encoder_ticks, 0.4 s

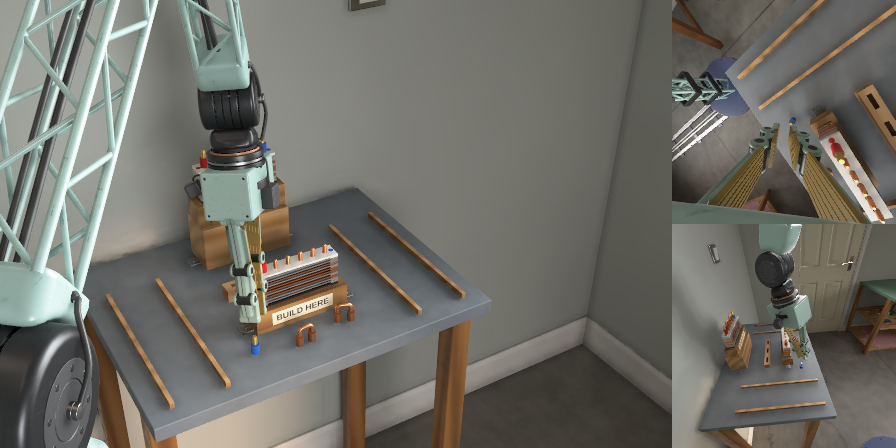R joints 40 49 113 -12 32 104, 490 -432 901, -24 7 -97, 71 -67 -22, 20. Torso joints 245. Base. Camera -597 18 1795, 74 -41 -53, -49 -87 -1
2502,2609,3333,1913,2408,3226,20,245,0,0,2048

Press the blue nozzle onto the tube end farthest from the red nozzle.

2540,2598,3444,2043,2152,3098,20,245,0,0,2048
